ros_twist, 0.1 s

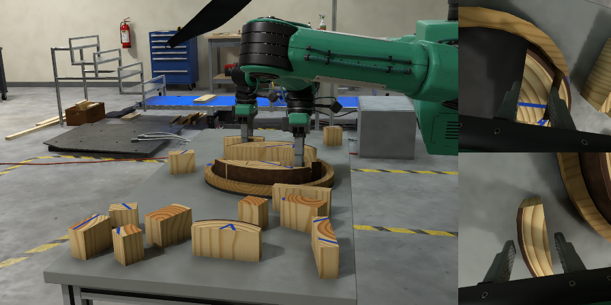R 631 -177 41, 0 0 -100, -2 100 0, 55. L 425 97 63, -2 27 -96, -7 96 27, 36. Camera 243 1321 441, 28 -92 -27, -96 -28 -3

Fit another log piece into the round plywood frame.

right_twist: {linear: {x: 0.000, y: 0.000, z: 0.000}, angular: {x: 0.00, y: 0.00, z: 0.00}}
right_gripper: {position: 0.016}
left_twist: {linear: {x: 0.000, y: 0.000, z: 0.000}, angular: {x: 0.00, y: 0.00, z: 0.00}}
left_gripper: {position: 0.051}
